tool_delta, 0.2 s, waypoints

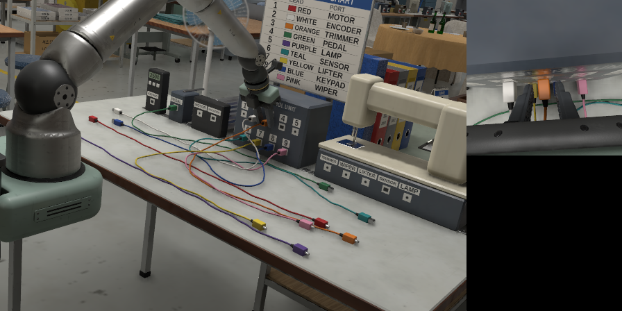R 157 448 1681, 32 87 37, 76 -1 -65, 30. Base. Camera 1364, 4 32 95, 99 -14 0

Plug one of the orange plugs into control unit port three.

R500500500500499500503 B500501500
